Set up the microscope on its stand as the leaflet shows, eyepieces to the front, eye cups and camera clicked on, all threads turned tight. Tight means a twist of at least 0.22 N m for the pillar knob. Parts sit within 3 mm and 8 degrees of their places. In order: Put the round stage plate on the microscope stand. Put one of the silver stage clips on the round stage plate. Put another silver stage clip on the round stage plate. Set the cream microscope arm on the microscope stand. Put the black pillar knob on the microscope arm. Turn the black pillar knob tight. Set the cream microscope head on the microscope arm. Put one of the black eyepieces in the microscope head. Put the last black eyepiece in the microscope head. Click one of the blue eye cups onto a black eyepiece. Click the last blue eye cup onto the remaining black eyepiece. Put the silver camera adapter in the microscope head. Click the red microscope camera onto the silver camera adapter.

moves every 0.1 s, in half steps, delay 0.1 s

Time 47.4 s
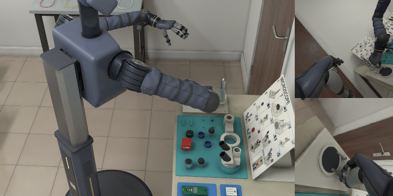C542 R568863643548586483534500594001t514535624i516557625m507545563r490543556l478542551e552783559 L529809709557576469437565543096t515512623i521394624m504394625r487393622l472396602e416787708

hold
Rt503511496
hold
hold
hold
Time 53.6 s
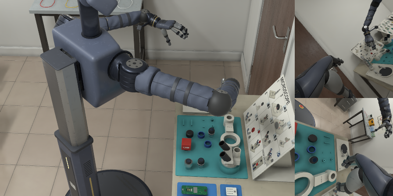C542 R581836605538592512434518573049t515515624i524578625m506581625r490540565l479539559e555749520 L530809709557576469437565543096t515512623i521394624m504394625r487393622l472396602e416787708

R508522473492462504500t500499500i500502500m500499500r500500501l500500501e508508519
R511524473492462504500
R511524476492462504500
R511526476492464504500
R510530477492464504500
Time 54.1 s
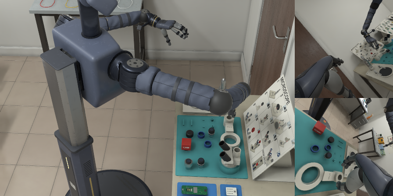C542 R583842598529594518412519544049t515515624i524579625m506579625r490540566l479539560e557753525 L530809709557576469437565543096t515512623i521394624m504394625r487393622l472396602e416787708

R511532480492464504500
R510532487493468505500
R509532492495474503500
R508532496494480501500
R506526499496484499500
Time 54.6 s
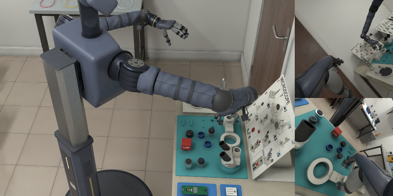C542 R585850594521596520403517518049t515515624i524579625m506579625r490540566l479539560e558757532 L530809709557576469437564543096t515512623i521394624m504394625r487393622l472396602e416787708

R504516501497492500500
hold
hold
hold
hold
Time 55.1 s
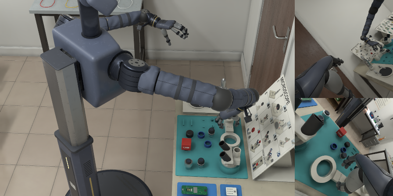C542 R586853594519596519402517511049t515515624i524579625m506579625r490540566l479539560e559760537 L530809709557576469437565543096t515512623i521394624m504394625r487393622l472396602e416787708

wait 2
R501516506
R503534510e502516527
R504544511e500524533
R507542508e498526529
R506536505e497524526
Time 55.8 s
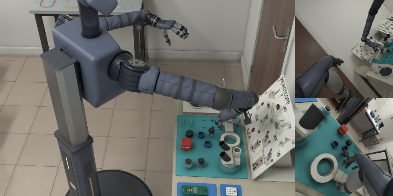C542 R587860596519596519402517511049t515515624i524579625m506579625r490540566l479539560e559764543 L530809709557576469437564543096t515512623i521394624m504394625r487393622l472396602e416787708

R505526504
R502514504
hold
hold
hold
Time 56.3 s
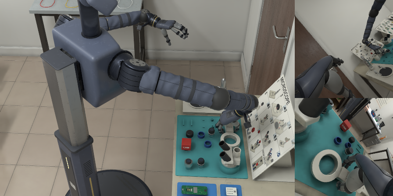C542 R587865597519596519402517511049t515515624i524579625m506579625r490540566l479539560e559767546 L530809709557576469437565543096t515512623i521394624m504394625r487393622l472396602e416787708

hold
Rt500504500i500496500m500496500
Rt500505500i500495500m500495500
Rt500505500i500495500m500495500
Rt500504500i500495500m500495500
Rt500504500i500495500m500495500
Rt500504500i500495500m500495500
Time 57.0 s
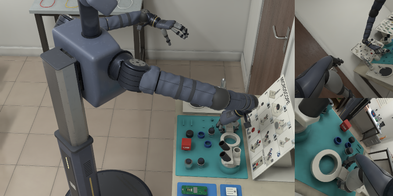C542 R588865597519596519402517511038t515520624i524573625m506573625r490540566l479539560e559767546 L530809709557576469437565543096t515512623i521394624m504394625r487393622l472396602e416787708

Rt500499500i500495500m500495500
Rt500507499i500496499m500497499l500500499
Rt502525493i499489497m499490496r500500497l500500497
R501500498t504540485i498483494m499484493
Rt505542482i497480493m499481492r500500497l501500497
Rt505542482i497478493m499479492r500500497l501501497
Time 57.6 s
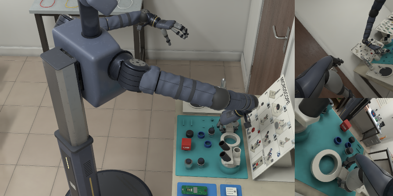C542 R588865597519596519402517511031t515523624i524569625m506569625r490540564l478539558e559767546 L530809709557576469437565543096t515512623i521394624m504394625r487393622l472396602e416787708

Rm499479491r500500497
Rr500500497l500501498
Rr500500497l500500498
R500496500
R499476502501506498500r500501497l500501498
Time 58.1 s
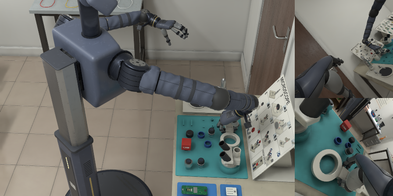C542 R588865597519596519402517511030t515523624i523569625m505569625r490540559l479540553e559767545 L530809709557576469437565543096t515512623i521394624m504394625r487393622l472396602e416787708

R499454504501514498500
R497432510503524500500
R490420515502532501500t503541482i498477492r499501499l500501499
R489422524500536500500e503452464
R486432530500536500500e503458474
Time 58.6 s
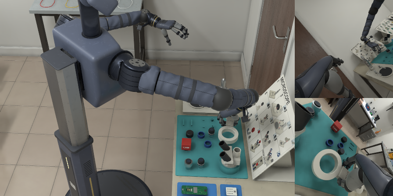C542 R587851599522596516406517530030t516524624i523569626m505569625r490541557l478542551e559757536 L530809709557576469437564543096t515512623i521394624m504394625r487393622l472396602e416787708

R485440534500536500500r500502499e501466480
R486444537500538500500e501472486
R485446539502538501500e500472487
R482450539502536501500e501476493
R484452543500536500500e502474501
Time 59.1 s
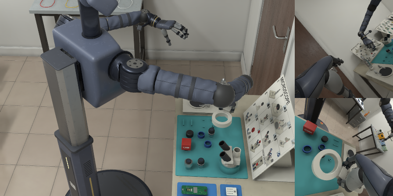C542 R584838608526596508420517557030t516524624i523569626m505569625r490543556l478542551e559751532 L530809709557576469436564543096t515512623i521394624m504394625r487393622l472396602e416787708

R484456543500538500500t502541482m501479491e503472505
R482458545502538501500
R481462546502536501500
R481460549500536500500
R481462549500538500500
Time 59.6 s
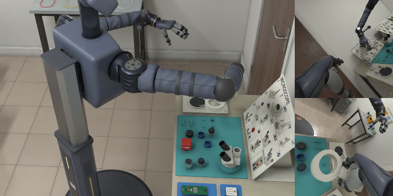C542 R580826620527596499446516582030t514524624i523569626m507569625r490543556l478542551e560742535 L530809709557576469436564543096t515512623i521394624m504394625r487393622l472396602e416787708

R480464551500538500500
R479466552500538500500
R478468557500538500500e504462549
R478470557500538500500e503472554
R477474561502536501500e502484555
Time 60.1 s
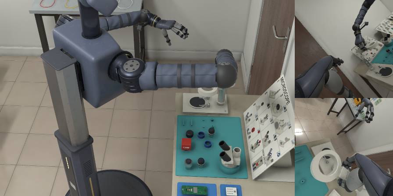C542 R575819633525596490474517595030t514524624i523569626m507569625r490543556l478542551e561735544 L530809709557576469436564543096t515512623i521394624m504394625r487393622l472396602e416787708

R476480563502534501500e501492557
R478488559500530500500
R480500551500526500500
R487514533500520500500
R492524517501512498500t505541482m498478490
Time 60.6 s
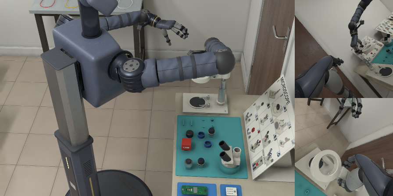C542 R570816649520596483504517599030t514524624i523569626m507569625r490543556l478542551e562733561 L530809709557576469437564543096t515512623i521394624m504394625r487393622l472396602e416787708

R498518503
hold
R498496499502500501500
hold
R497496500
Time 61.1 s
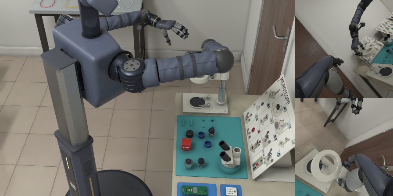C542 R569820650520596483507516598030t514524624i523569626m506569625r490543556l478542551e562735562 L530809709557576469437564543096t515512623i521394624m504394625r487393622l472396602e416787708

hold
hold
hold
hold
Rt506541483
R498494499
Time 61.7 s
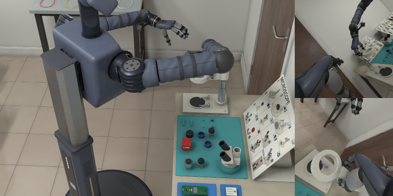C542 R569820650520597483507516598030t515524624i523569626m506569625r490543556l478542551e562735562 L530809709557576469437564543096t515512623i521394624m504394625r487393622l472396602e416787708

hold
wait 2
R498498499
R498502499500502500500
R500506497502502501500
R501506498503502502500
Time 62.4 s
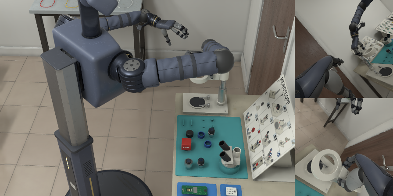C542 R569821650520597483508516598030t516524624i523569626m506569625r490543556l478542551e562736562 L530809709557576469437565543096t515512623i521394624m504394625r487393622l472396602e416787708

R501506498
R501506498
R498506499
R497506500
R497508500
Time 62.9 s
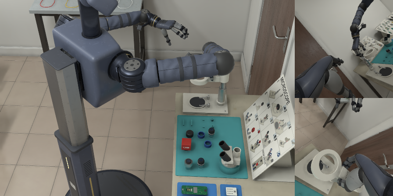C542 R570823650519597484508515599030t516524624i523569626m506569625r490543556l478542551e562737562 L530809709557576469437564543096t515512623i521394624m504394625r487393622l472396602e416787708

R498508499
R498508499
R498506499
R498508499
R498508499
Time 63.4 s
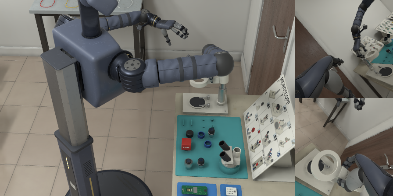C542 R570826650519597484508515599030t515524624i523569626m506569625r490543556l478542551e562739562 L530809709557576469437564543096t515512623i521394624m504394625r487393622l472396602e416787708

R498508499e499500507
R498508499
R498506499
R498508499
R498508499
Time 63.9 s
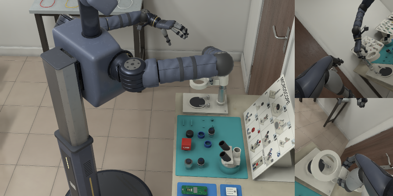C542 R570829650519597484508515599030t515524624i523569626m506569625r490543556l478542551e562740563 L530809709557576469437565543096t515512623i521394624m504394625r487393622l472396602e416787708

R498510499
R500514497
R498518496
R500498500t504541483
R500498497
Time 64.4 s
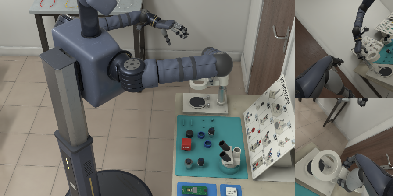C542 R570830650519597485509514599030t515524624i523569625m506569625r490543556l478542551e562741564 L529809709557576469437565543096t515512623i521394624m504394625r487393622l472396602e416787708

hold
R500498497
hold
hold
R500492497
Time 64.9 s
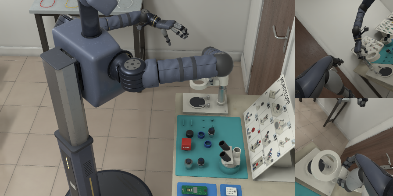C542 R570829650519597484508515599030t515524624i523569625m506569625r490543556l478542551e562741563 L530809709557576469437565543096t515512623i521394624m504394625r487393622l472396602e416787708

R498484496
hold
hold
hold
hold
